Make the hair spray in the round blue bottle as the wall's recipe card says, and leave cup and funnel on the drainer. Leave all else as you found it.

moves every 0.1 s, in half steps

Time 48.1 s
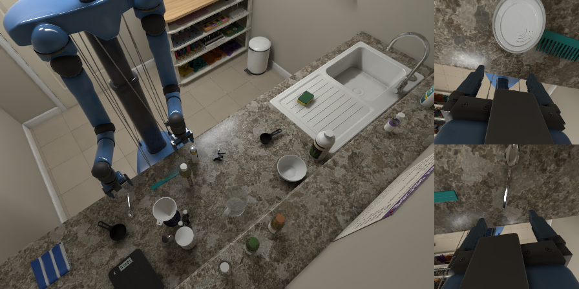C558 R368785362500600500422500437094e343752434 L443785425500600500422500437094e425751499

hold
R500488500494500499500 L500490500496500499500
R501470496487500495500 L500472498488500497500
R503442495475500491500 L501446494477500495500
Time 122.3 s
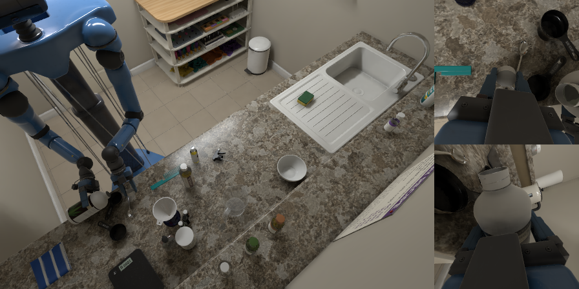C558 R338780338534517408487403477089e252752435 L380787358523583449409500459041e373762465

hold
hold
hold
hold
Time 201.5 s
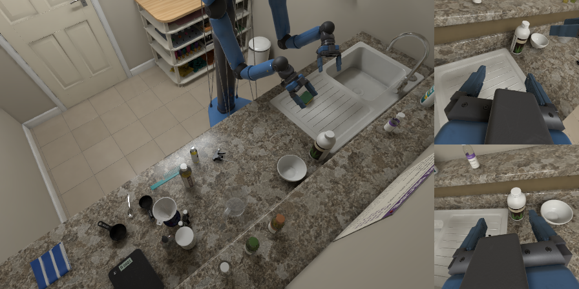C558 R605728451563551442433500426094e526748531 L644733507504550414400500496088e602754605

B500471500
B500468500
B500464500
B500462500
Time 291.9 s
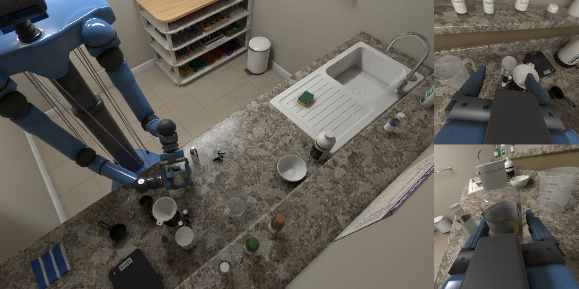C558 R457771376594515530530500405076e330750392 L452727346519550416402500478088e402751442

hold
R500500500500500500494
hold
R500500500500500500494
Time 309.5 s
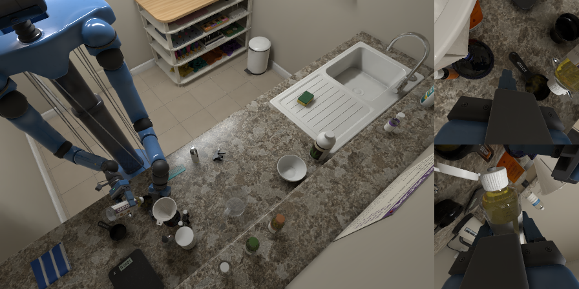C558 R390764330551514415571437533061e287763411 L418787338484583446404500530000e392753439

hold
hold
hold
hold
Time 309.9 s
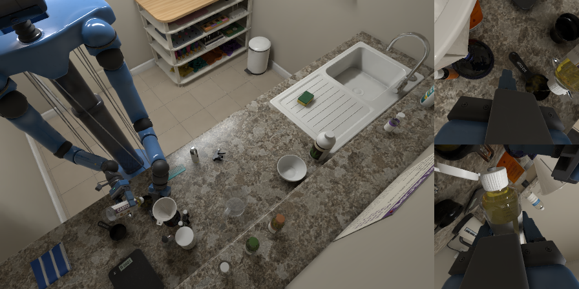C558 R390764330551514415571437533061e287763411 L418787338484583446404500530000e392753439

hold
hold
R499498502500500500508
hold
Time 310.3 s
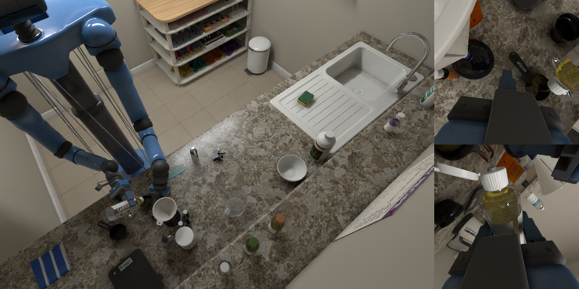C558 R390765330551514415571438533061e287763411 L418787338484583446404500530000e392753439

hold
hold
hold
hold
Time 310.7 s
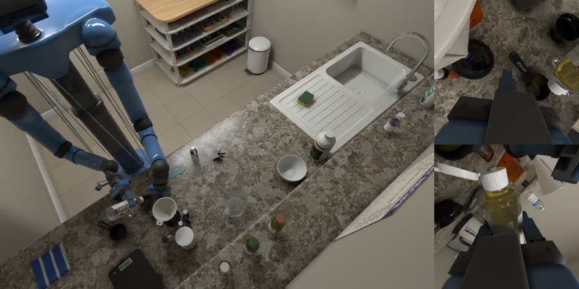C558 R390765330551514415571438533061e287763411 L418787338484583446404500530000e392753439

hold
hold
hold
hold
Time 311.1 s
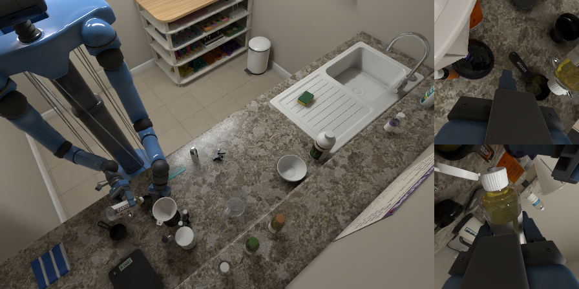C558 R390765330551514415571438532061e287763411 L418787338484583446404500530000e392753439

hold
hold
hold
hold
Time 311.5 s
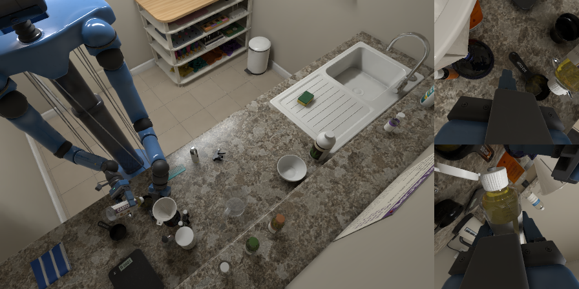C558 R390765330551514415571438532061e287763411 L418787338484583446404500530000e392753439

hold
hold
hold
hold
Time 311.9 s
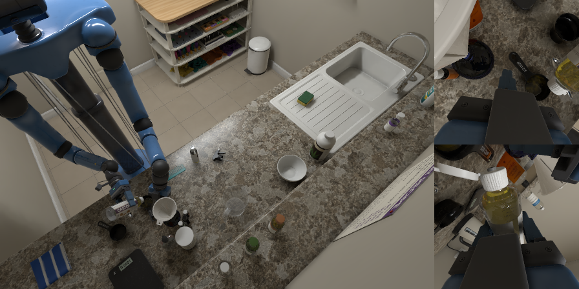C558 R390765330551514415571438532061e287763411 L418787338484583446404500530000e392753439

hold
hold
hold
hold
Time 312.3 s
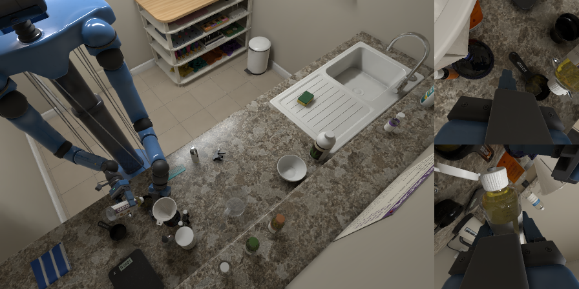C558 R390765330551514415571438533061e287763411 L418787338484583446404500530000e392753439

hold
hold
hold
hold
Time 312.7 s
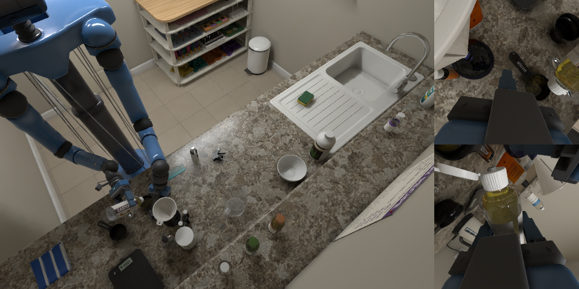C558 R390765330551514415571438532061e287763411 L418787338484583446404500530000e392753439

hold
hold
hold
hold
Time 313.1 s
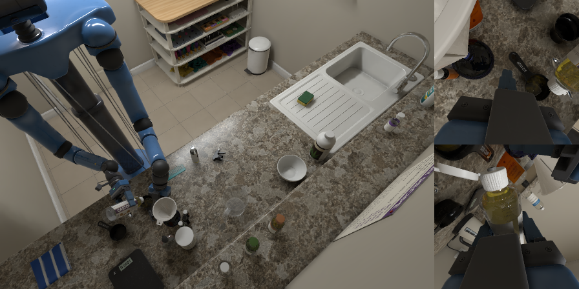C558 R390765330551514415571438532061e287763411 L418787338484583446404500530000e392753439

hold
hold
hold
hold
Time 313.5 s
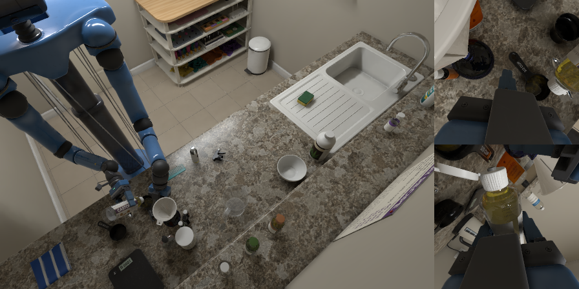C558 R390765330551514415571438533061e287763411 L418787338484583446404500530000e392753439

hold
hold
hold
hold
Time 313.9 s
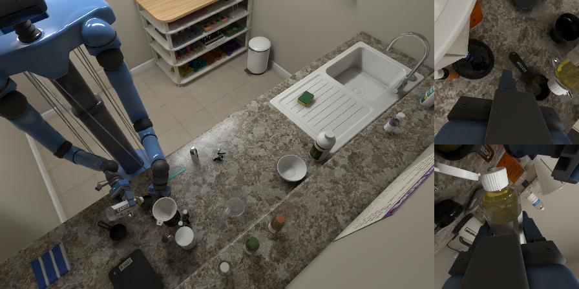C558 R390765330551514415571438533061e287763411 L418787338484583446404500530000e392753439

hold
hold
hold
hold
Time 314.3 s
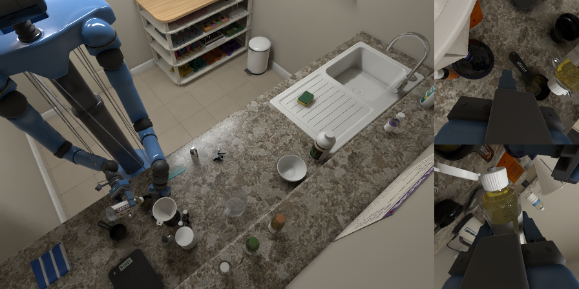C558 R390765330551514415571438533061e287763411 L418787338484583446404500530000e392753439

R499496502500500500505
hold
R502498501
hold
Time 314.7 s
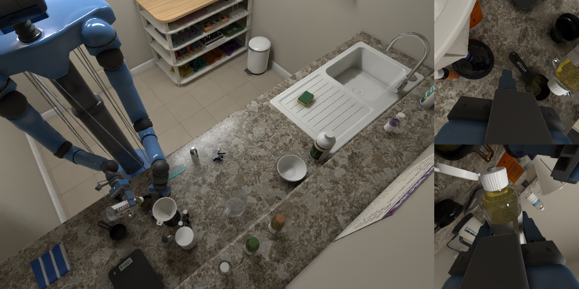C558 R390764330551514415571438532061e287763411 L418787338484583446404500530000e392753439

R500498500
hold
hold
hold
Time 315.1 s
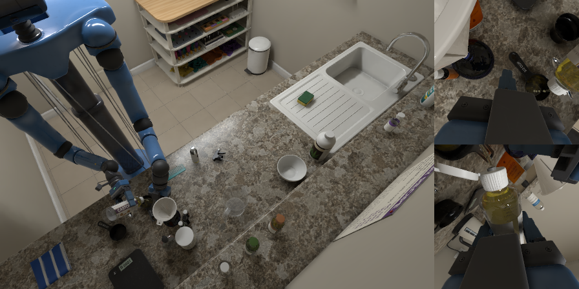C558 R390764330551514415571438532061e287763411 L418787338484583446404500530000e392753439

hold
hold
R499498502
hold
